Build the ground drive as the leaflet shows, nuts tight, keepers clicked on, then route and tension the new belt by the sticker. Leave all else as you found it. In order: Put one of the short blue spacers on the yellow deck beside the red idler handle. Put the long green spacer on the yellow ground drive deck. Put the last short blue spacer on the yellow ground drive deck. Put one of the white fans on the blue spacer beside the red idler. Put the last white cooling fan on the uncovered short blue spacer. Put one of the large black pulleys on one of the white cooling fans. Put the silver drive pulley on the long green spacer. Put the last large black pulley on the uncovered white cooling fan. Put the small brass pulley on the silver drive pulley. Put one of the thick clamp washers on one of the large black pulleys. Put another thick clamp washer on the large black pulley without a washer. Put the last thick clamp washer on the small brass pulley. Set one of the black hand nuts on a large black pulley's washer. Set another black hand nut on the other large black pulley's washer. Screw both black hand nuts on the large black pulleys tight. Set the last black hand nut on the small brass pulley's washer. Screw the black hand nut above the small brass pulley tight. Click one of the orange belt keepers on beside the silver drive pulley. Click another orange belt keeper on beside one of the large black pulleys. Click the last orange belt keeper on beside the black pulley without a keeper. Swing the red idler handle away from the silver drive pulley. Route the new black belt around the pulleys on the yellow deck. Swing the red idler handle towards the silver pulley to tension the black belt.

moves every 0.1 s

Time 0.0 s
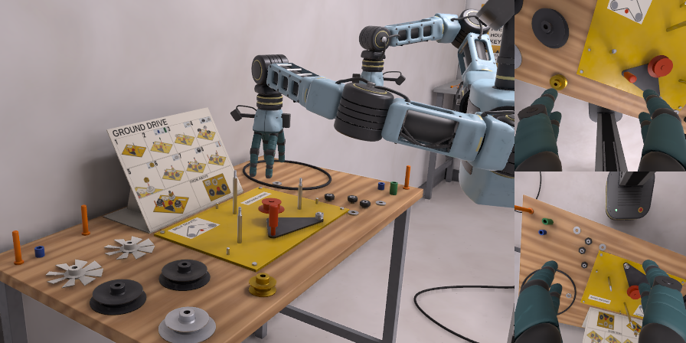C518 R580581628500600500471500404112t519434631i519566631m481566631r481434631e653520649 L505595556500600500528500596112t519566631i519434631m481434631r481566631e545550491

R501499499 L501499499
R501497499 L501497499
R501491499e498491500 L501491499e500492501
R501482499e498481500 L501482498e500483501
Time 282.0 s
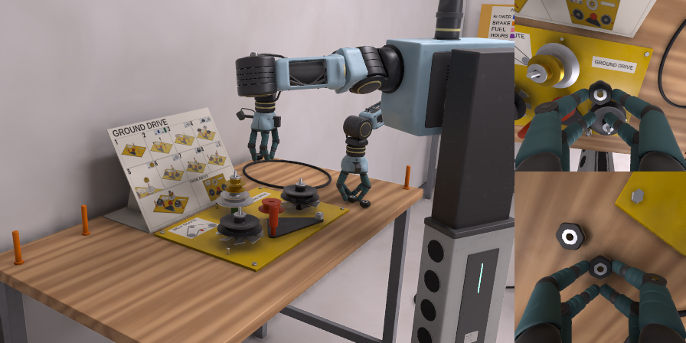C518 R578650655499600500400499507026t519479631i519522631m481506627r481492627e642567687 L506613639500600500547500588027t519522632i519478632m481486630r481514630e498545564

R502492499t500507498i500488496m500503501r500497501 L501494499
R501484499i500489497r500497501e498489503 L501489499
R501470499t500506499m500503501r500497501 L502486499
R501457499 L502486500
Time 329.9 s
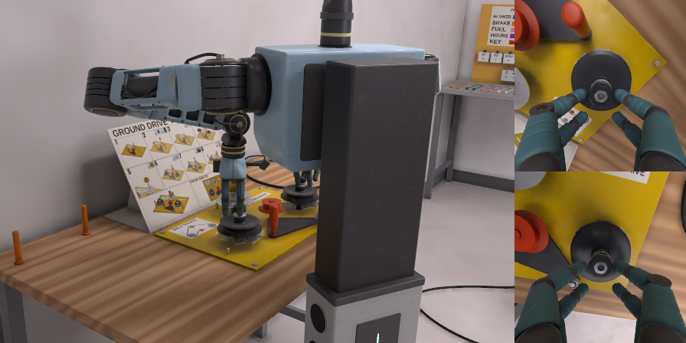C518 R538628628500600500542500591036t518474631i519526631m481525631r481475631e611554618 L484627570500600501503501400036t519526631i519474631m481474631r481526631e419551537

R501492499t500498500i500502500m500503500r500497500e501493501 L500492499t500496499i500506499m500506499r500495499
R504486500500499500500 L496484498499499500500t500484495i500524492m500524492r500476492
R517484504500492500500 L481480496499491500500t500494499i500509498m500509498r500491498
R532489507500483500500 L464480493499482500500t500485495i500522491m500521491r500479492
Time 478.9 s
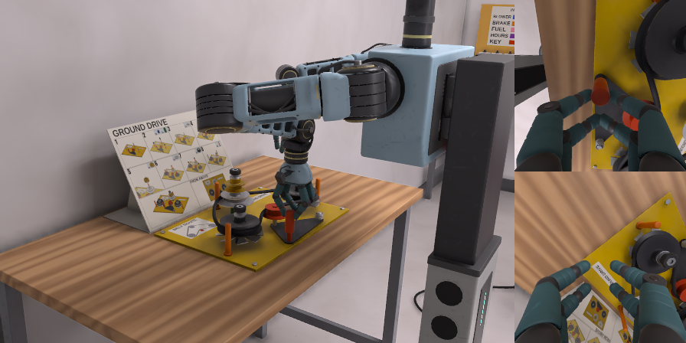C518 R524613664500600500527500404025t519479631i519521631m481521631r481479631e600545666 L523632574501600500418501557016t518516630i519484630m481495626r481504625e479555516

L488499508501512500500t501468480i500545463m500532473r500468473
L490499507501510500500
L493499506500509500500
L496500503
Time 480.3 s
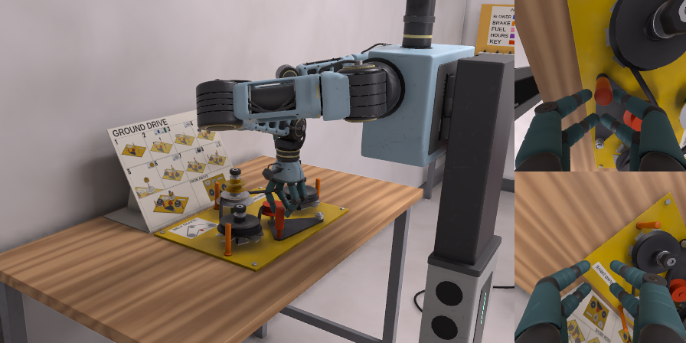C518 R524613665500600500527500404025t519479631i519521631m481521631r481479631e600545666 L519632578501600500426501567025t519522631i519481630m481491626r481508626e479553516

L501500498t500515500i500488501m500480504r500520504
Lm500485503r500515503
Lt500500501i500496500
Lt500496500i500498500r500505500
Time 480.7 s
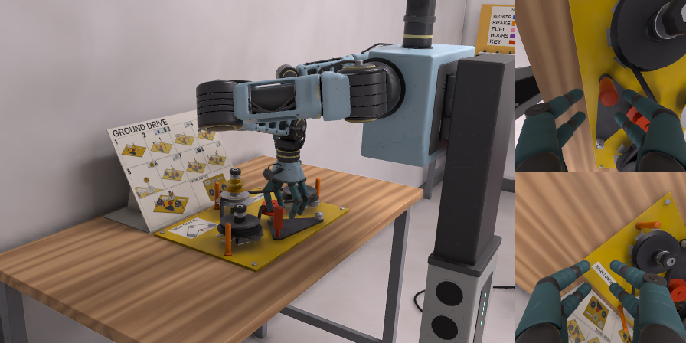C518 R524613664500600500527500404025t519479631i519521631m481521631r481479631e600545666 L519632577501600500426501567053t519537631i519468631m481470631r481530631e479554516

Lm500497500r500503500
hold
Lt500499500
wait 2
L501491499
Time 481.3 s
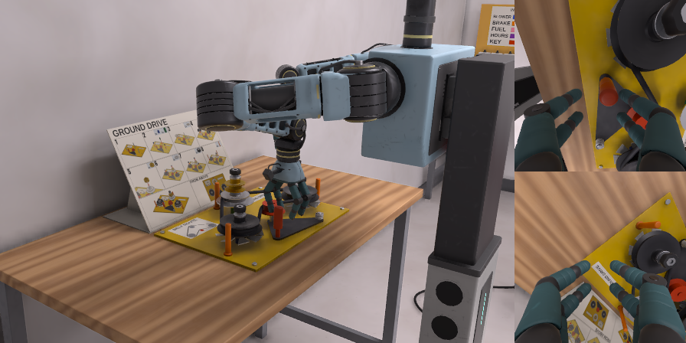C518 R524613664500600500527500404025t519479631i519521631m481521631r481479631e600545666 L519632577501600500426501567049t519533631i519468631m481467631r481533631e479554516

L501481499501500501500
L501465499
L501455499
L500456498
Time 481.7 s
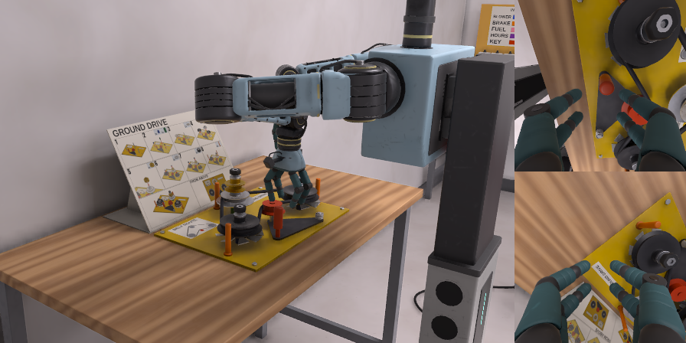C518 R524613664500600500527500404025t519479631i519521631m481521631r481479631e600545666 L519622577500600501426499567049t519533631i519468631m481467631r481533631e478549515

L500465498e499480498
L500479498e500487500
L501490499
hold
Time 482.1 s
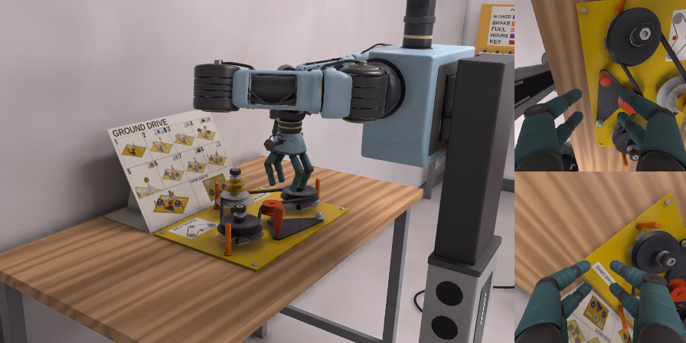C518 R524613664500600500527500404025t519479631i519521631m481521631r481479631e600545666 L519613577500600500426499567049t519533631i519468631m481467631r481533631e478544514

hold
hold
hold
hold
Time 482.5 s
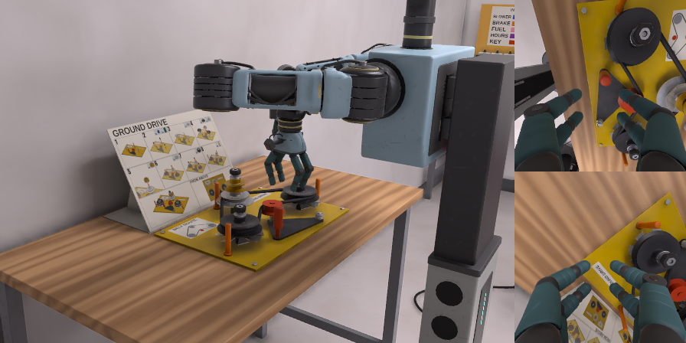C518 R524613664500600500527500404025t519479631i519521631m481521631r481479631e600545666 L519613577500600500426500567049t519533631i519468631m481467631r481533631e478544514

hold
hold
hold
hold
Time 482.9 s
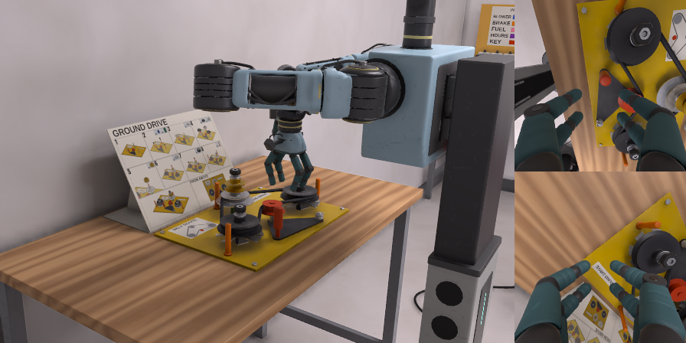C518 R524613664500600500527500404025t519479631i519521631m481521631r481479631e600545666 L519613577500600500426500567049t519533631i519468631m481467631r481533631e478544514

done
